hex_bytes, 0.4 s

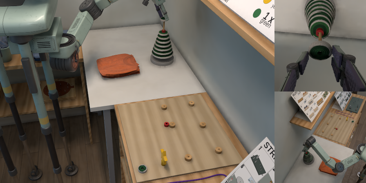R 152 638 1558, 39 91 13, -31 0 95, 46. Base. Camera 1728, 0 60 80, 100 0 0

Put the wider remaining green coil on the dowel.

81C7FD83F800800800B36800800800
